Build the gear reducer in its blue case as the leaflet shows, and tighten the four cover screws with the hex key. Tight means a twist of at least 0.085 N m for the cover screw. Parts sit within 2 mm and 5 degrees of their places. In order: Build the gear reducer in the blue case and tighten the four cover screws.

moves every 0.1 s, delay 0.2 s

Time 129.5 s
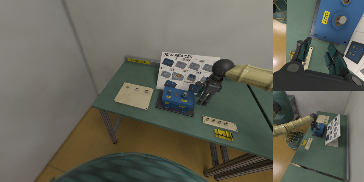C546 R602634361498600501524500597054e676559266

R519510484500453499500e508508477
R517510485500454499500e507508479
R515511487500454499500
R513516488500459500500
R512522490500471500500
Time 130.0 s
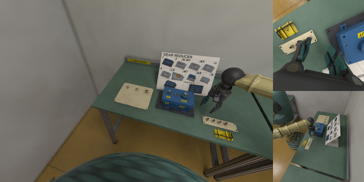C546 R612639353499600501442499581054e680564254

R509525492500483499500
R505524495
R501518498500498500500
hold
R499501500
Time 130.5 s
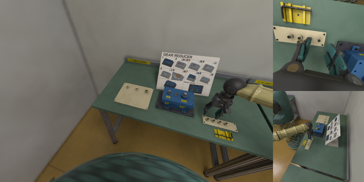C546 R618651348499600500411499546054e682568248

hold
hold
Re500503500
Re501510498
Re501513497
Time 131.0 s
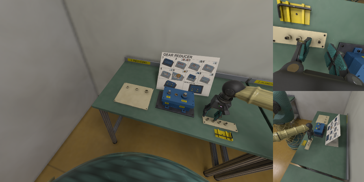C546 R618653348499600501411499545054e682568249

Re500513499
Re501512498
Re500514499
hold
hold
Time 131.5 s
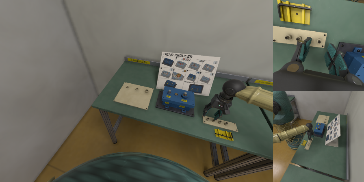C546 R617652348499600500411499545054e682573247

R500500500
hold
hold
R500499500500500499470
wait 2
R499500500
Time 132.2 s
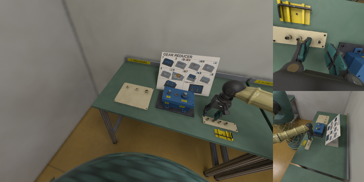C546 R618653348499600501411499545051e682575247

hold
R499503500
R500507500499501500500
R500511500e499508502
R500512500
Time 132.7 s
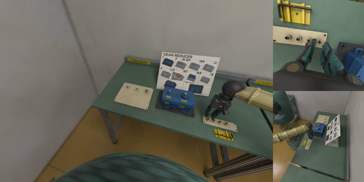C546 R618653348500600501411500545024e682575248

R500508500
hold
hold
R499499500500500500476
hold
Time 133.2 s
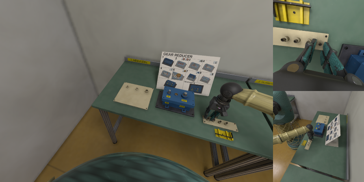C546 R618657348500600500411500546024e682577248

hold
hold
hold
hold
R499496500
R499489500
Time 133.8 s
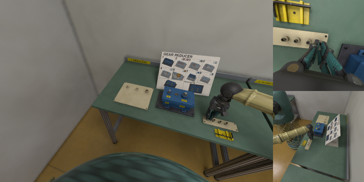C546 R618657348500600500411500546008e682577248

R499473500
R498458501500499500500
R491452503500497500500
R483455507500494499500e497488513
R469469513499486499500e494494528
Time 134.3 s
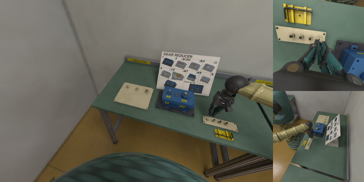C546 R617644349500600500411499545008e682573247

R458484517499478500500e489496541
R452493520499475500500
R451496520500476500500
R451495520500476501500
R451495519500476501500
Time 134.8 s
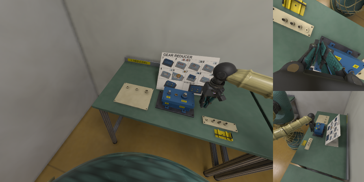C546 R598633356501600499401501513008e678570263

R451496519500476501500e478497544
R451496520501476500500e476500544
R452496520501477500500e474499543
R452495519500477500500e473498542
R451497519500476501500
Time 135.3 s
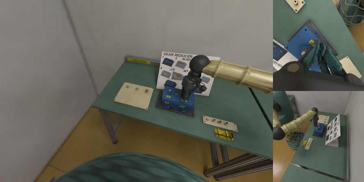C546 R572630367500600500405500469008e667567288

R452497519500477501500
R456505517500478500500
R463511515501481500500
R477516510501488501500e484510517
R490516504e495512506
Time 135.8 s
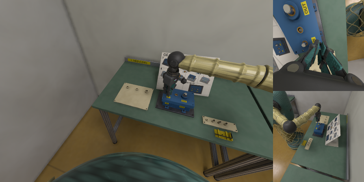C546 R547631376501600499426500432008e650566310

R499510500
R500503499
hold
hold
hold
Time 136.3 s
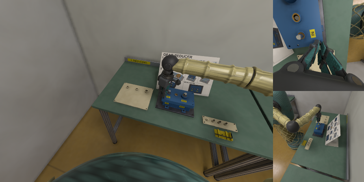C546 R543636378500600500431500427008e646570315

hold
R501500500
R501500500
hold
hold
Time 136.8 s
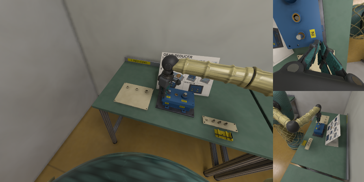C546 R543636378500600500431500427008e646570315

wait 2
R499502500
R499503499
R499505499
R500505500
R500506500500499500500
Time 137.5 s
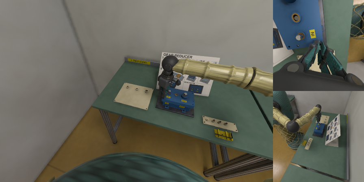C546 R543637378500600500431500427008e646570315

R500506500
R499505500
R500500500
hold
hold
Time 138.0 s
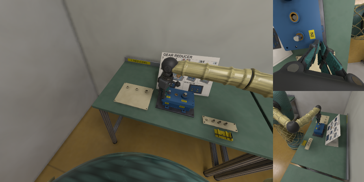C546 R543640378500600500432500427008e646571315

hold
hold
hold
R502501502500522500500
R504503504500544500500e501500499
R505503503500552499500e501502499
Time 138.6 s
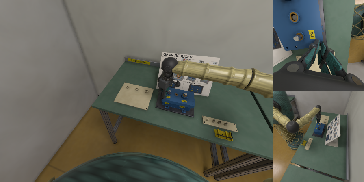C546 R543639378500600500432500427008e646571315

R506503502501552499500e502503498
R506503501501553500500e504502496
R506503500501553500500e505500495
R506503498501553499500e504500496
R506503497501553499500e505501495
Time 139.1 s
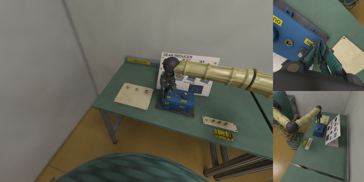C546 R546640379499600500400499508008e648571313

R505503496500552499500e504501496
R504503495500551499500e504501496
R503503495500551499500e503502497
R502503494500551500500
R500503494500550499500
